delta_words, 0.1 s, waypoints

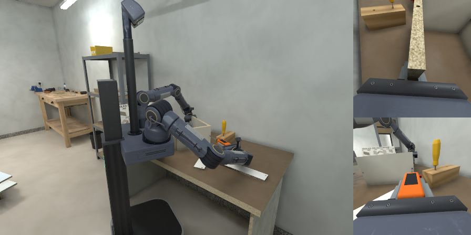R 311 515 1135, -37 0 93, 93 0 37, 42. L 153 529 1537, 28 63 -72, -93 0 -37, 17. Base. Camera 597, 0 27 96, 100 1 0

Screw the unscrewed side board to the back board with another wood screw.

R left 4 up 1 away 10 ccw 1 tipright 1 close 10 L right 1 down 3 near 1 tipaway 1 tipleft 1 close 17 B501500500
